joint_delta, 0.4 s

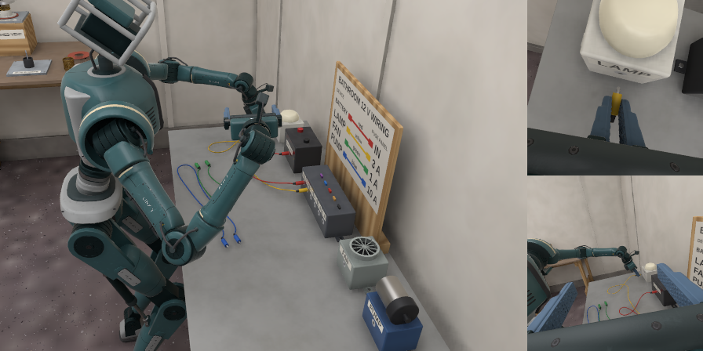R joints 33 44 12 111 -53 84 -35, 390 -222 411, 12 99 -7, 99 -12 5, 110. L joints 54 56 -60 91 -121 67 33, 564 344 58, 42 -2 -91, 1 -100 3, 11. Torso joints 384. Base. Camera 167 -1312 957, 19 81 -56, 98 -21 3

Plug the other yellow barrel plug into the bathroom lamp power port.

R501500500500500500500500 L510495482486502486497489 B500500500
